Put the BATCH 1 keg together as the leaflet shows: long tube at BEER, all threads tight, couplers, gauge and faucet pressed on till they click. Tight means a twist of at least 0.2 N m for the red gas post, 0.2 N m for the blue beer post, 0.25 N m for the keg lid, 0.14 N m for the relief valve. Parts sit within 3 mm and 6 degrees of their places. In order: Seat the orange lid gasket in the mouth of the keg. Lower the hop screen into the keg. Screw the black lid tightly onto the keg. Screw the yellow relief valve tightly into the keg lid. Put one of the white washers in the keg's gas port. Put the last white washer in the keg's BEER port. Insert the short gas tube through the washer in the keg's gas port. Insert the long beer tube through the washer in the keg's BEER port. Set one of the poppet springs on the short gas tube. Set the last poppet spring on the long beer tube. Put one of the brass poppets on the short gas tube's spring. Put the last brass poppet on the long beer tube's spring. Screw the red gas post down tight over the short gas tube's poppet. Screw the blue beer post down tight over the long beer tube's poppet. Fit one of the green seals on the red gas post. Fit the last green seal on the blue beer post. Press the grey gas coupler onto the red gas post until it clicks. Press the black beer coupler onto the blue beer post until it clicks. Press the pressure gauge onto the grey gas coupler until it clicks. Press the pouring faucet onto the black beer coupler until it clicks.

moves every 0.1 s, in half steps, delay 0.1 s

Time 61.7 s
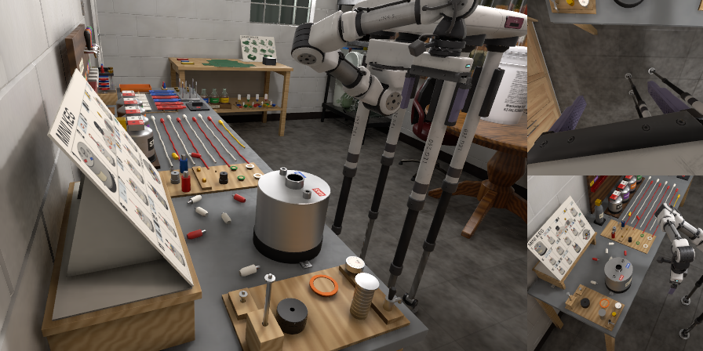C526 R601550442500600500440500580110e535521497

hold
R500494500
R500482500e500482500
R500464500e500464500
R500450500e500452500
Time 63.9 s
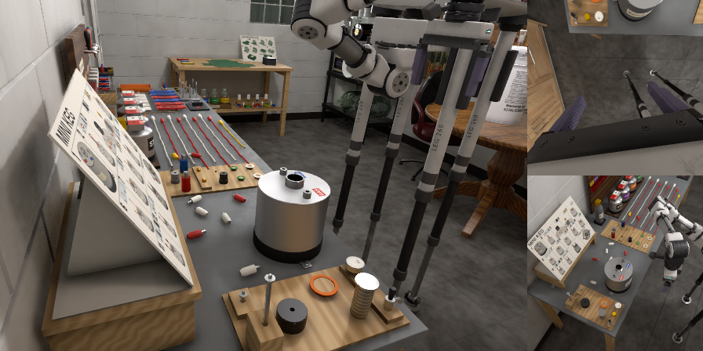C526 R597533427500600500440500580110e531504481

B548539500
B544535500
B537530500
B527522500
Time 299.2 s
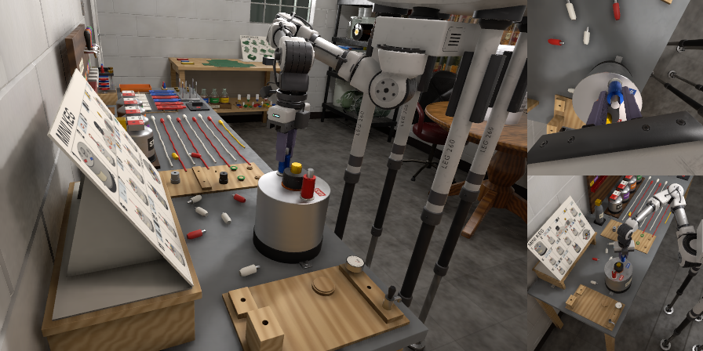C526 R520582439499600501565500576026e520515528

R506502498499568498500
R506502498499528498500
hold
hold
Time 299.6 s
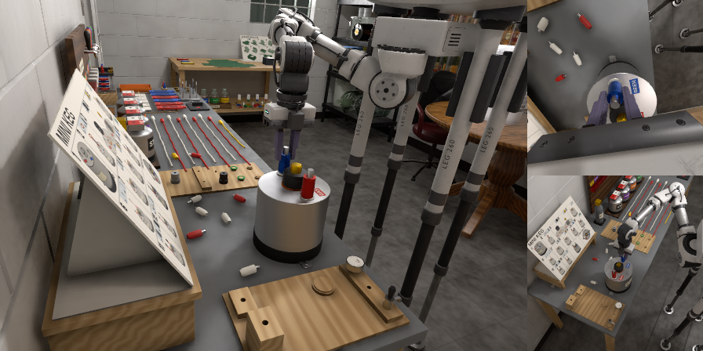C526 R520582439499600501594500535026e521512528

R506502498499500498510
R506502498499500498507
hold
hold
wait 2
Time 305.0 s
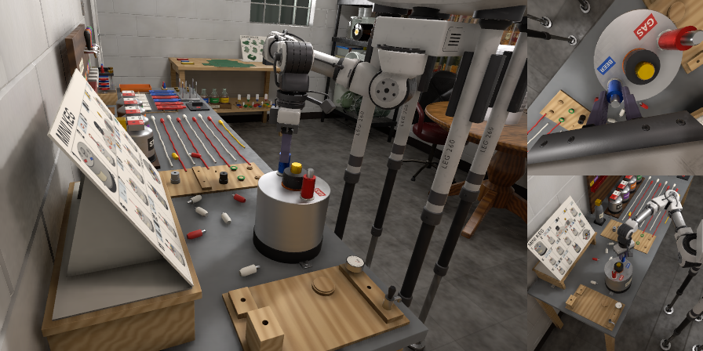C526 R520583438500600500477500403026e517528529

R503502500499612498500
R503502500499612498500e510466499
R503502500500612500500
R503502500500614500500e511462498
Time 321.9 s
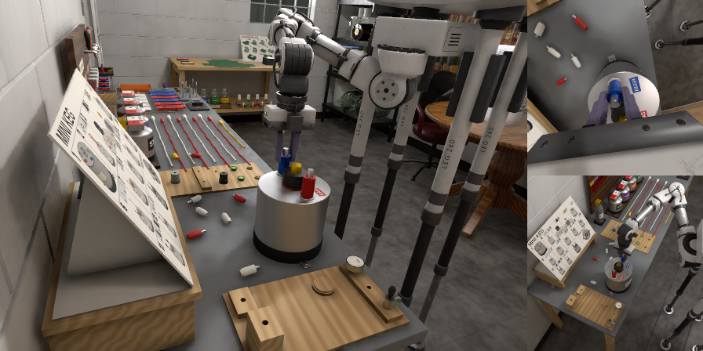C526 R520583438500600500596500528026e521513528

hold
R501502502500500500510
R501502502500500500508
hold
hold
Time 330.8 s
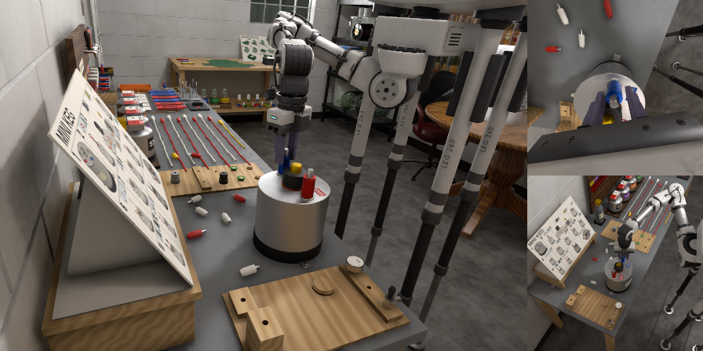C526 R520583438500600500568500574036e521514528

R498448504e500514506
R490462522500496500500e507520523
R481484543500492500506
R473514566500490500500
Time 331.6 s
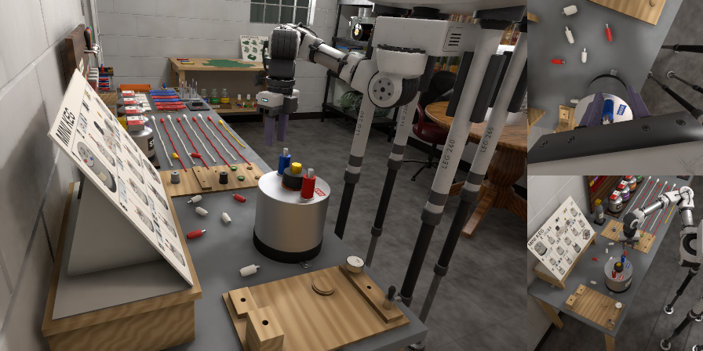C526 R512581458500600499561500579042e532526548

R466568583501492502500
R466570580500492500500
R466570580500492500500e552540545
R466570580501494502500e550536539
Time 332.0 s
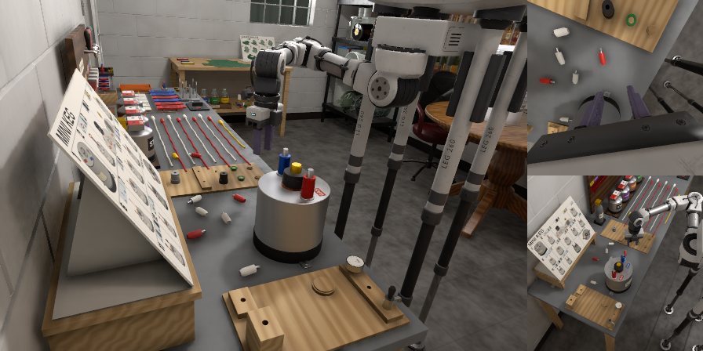C526 R505595475500600499556500583042e543535559

R466572577501494502500e546534532
R466576574500492500500e539536527
R468578573500492500500e537538524
R470574569501490502500
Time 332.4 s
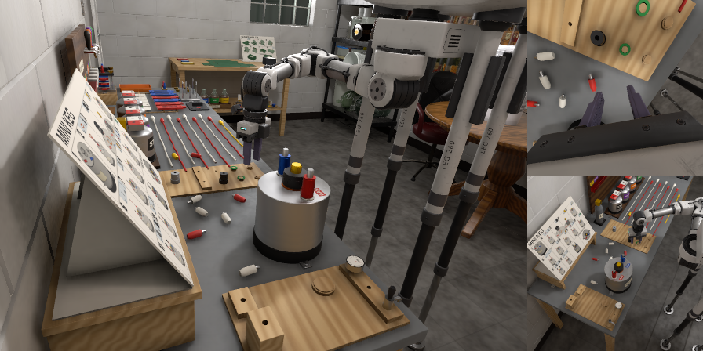C526 R498611491501600499551500586042e551543565

R474576562501490502500
R480558544
R490542525
R495522510
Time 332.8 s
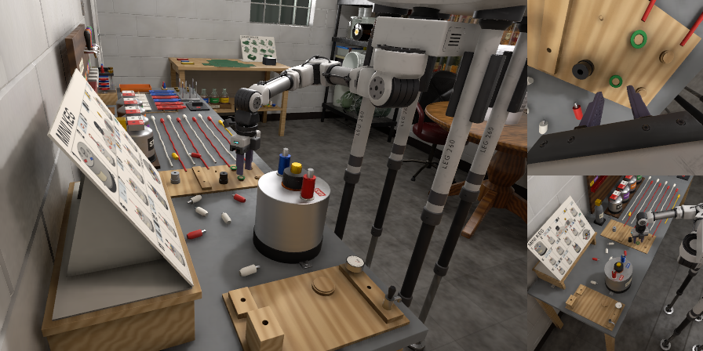C526 R494625502500600500547500588042e555549566

hold
R500500500500498500500
hold
hold
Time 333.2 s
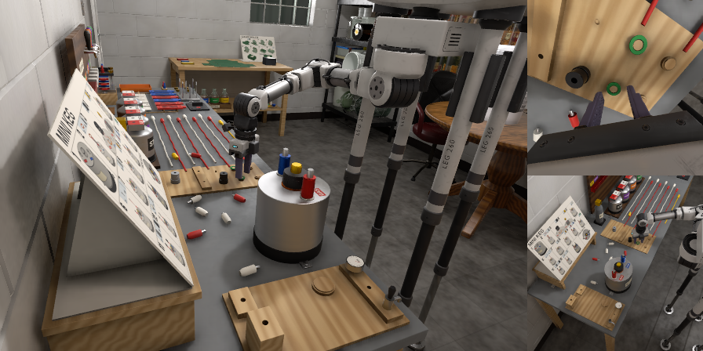C526 R493627503500600500546500589042e555550566

R494502500
R490506501500500500490
R493510501
R497512500e496498498
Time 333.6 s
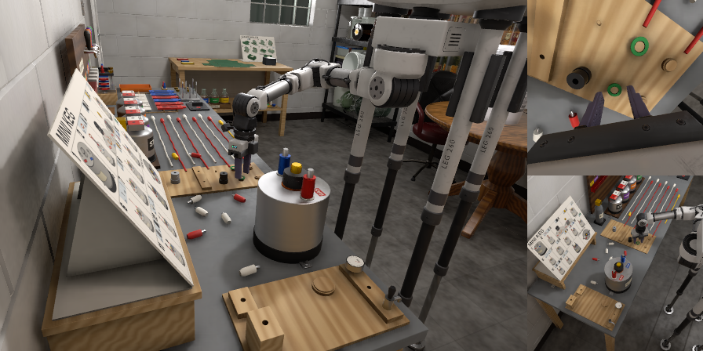C526 R493627503500600500546500589042e555550566

R500510500
R500508500
R500506500
hold
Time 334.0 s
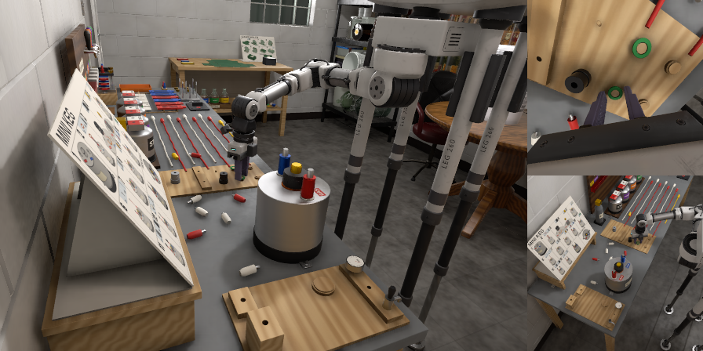C526 R492629503500600500546500589032e554551566

hold
R500500500500500500483
hold
hold
hold
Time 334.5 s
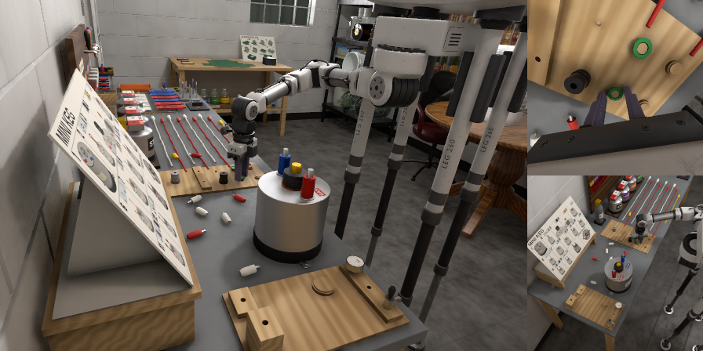C526 R492630503500600500546500589025e554551566

hold
hold
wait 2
R500482500
R500462500
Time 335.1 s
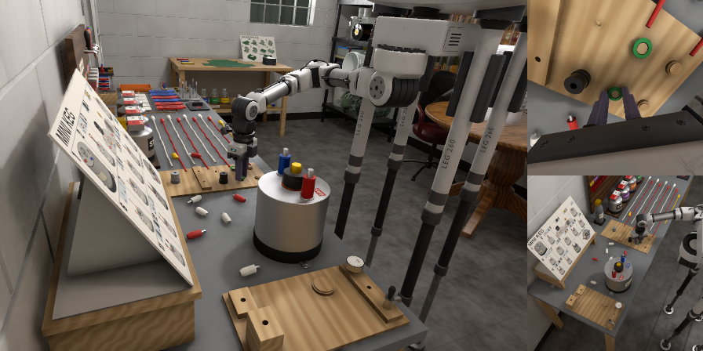C526 R492629503500600500546500589024e554551566

R503432495
R507412486500498500500
R512400477500494500500
R515400466500492500500e493440495
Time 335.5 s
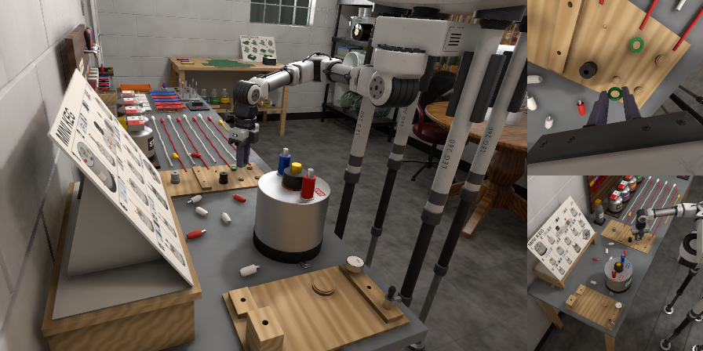C526 R493612500500600500544500590024e555543566

R522404452500490500500
R527408442502490499500
R530416434500488497500
R532426427499488498500
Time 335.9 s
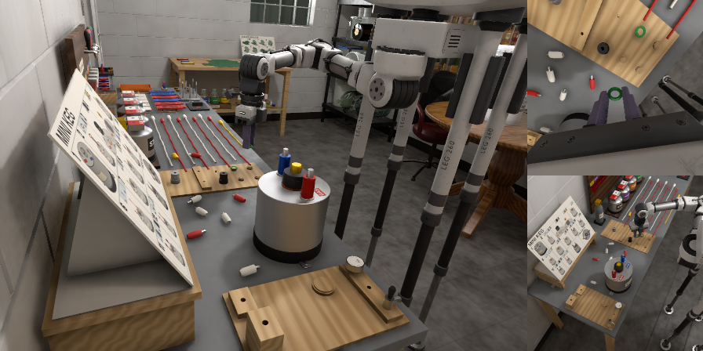C526 R498595491500600500539500592024e552534564

R534434420500490500500e457462469
R537440415500490500500e452456460
R539448411500490500500e447456451
R541454409499490498500e446464446
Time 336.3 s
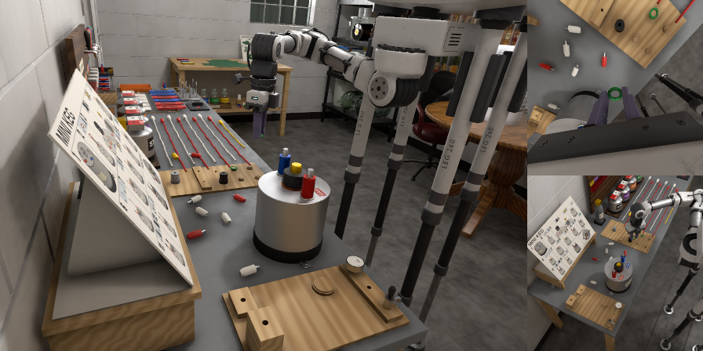C526 R506580472500600500531500595024e541523555

R541458407499490498500e444464438
R541464404499490498500
R542470402500490500500
R544474401500488500500
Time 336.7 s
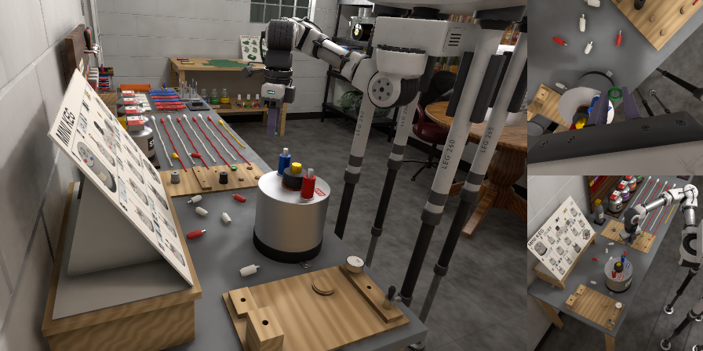C526 R514572452500600500524500597024e529516541

R544482401500488500500e447470411
R543486400499488498500e449478404
R544492398499488498500e441510395
R544498398497486500500e445520394
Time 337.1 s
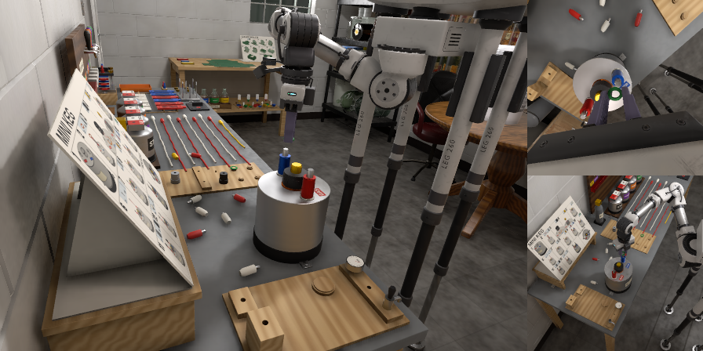C526 R522569434500600501516499599024e520512526

R542508402498484501500
R538516412498484501500
R527524437500488500500
R514526464
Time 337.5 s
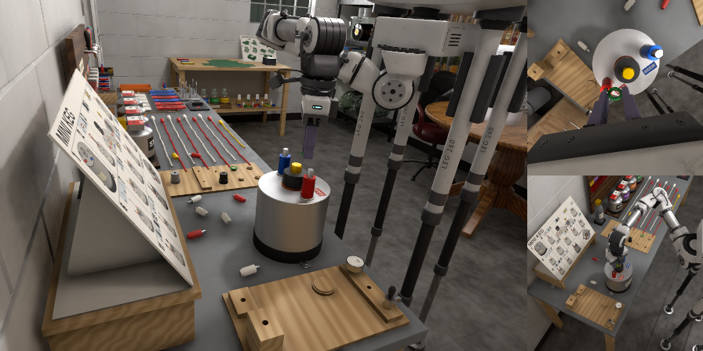C526 R531571414500600500506500600024e511514505

R505516488
hold
R500500500
hold
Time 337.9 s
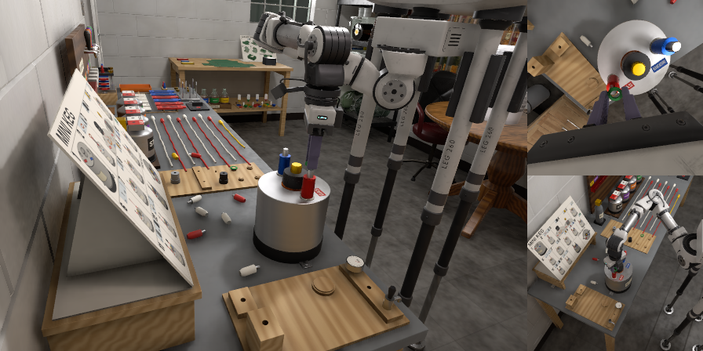C526 R532574411500600500505500600024e510516499

hold
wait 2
R500506494
R501510492
R499510493
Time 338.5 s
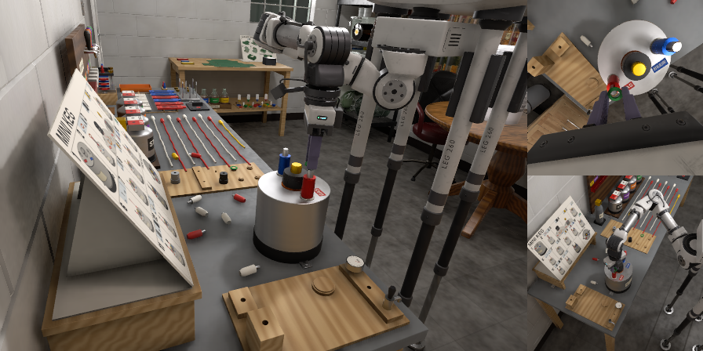C526 R532574411500600500505500600024e509516499

R499508498
R500508500
R500510500
hold
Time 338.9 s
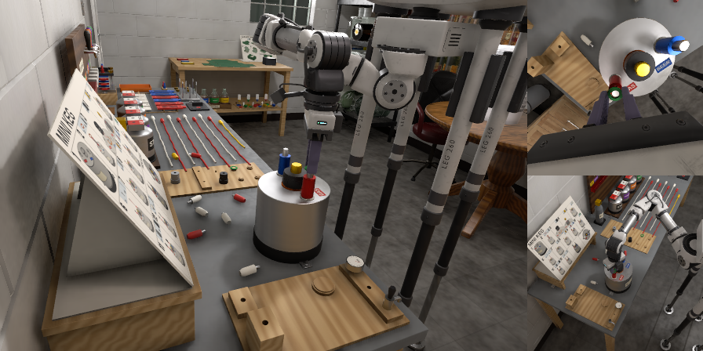C526 R532576410500600500505500600024e509517498

hold
hold
R500512500
R500520500
R500526500
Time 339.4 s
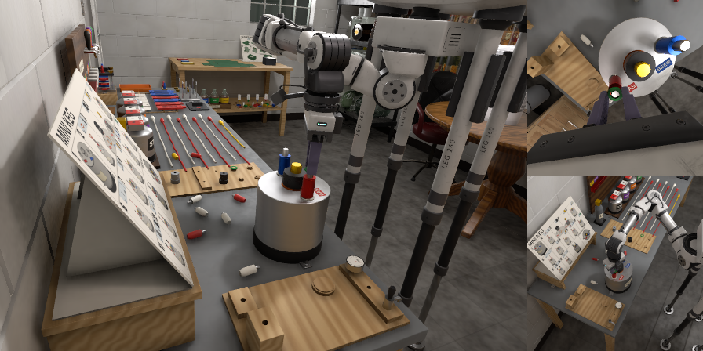C526 R532577410500600500505500600024e509517498

R499530498
R499528498
R500526500e498504501
R500520500
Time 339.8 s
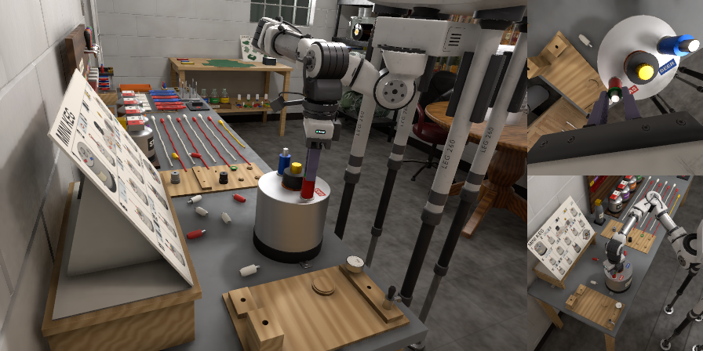C526 R532580410500600500505500600024e508519497

hold
hold
R500510500
R500502500
R500500500
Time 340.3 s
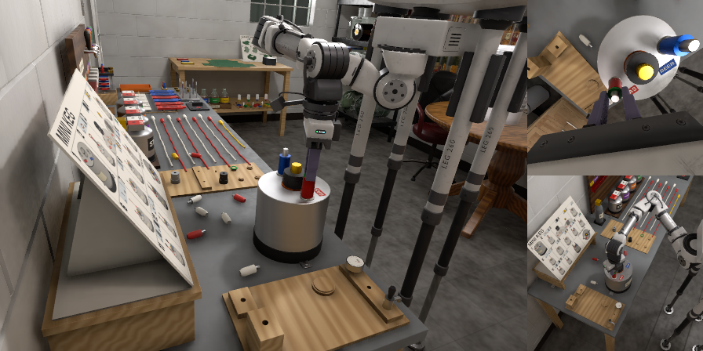C526 R532580410500600500505500600024e509518498

hold
hold
R500500500500500500510
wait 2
R500500500
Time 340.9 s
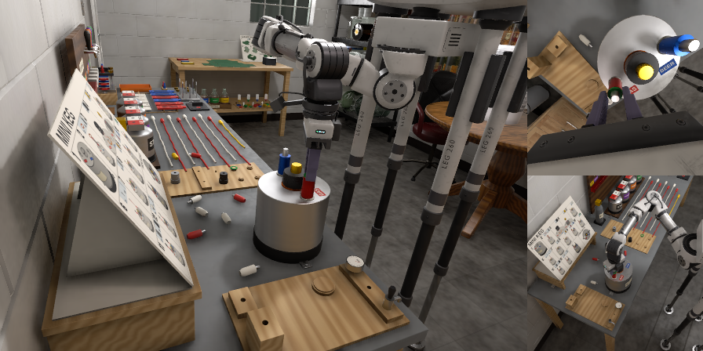C526 R532580410500600500505500600034e509518498

hold
hold
R500484500
R498466501
R494448511
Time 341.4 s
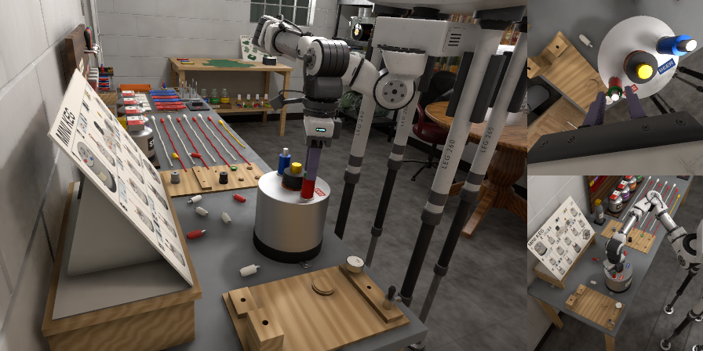C526 R531577410500600500505500600034e509517498

R488442526
R476450555e518486564
R466466580500500500508e525496593
R459486596e529512604
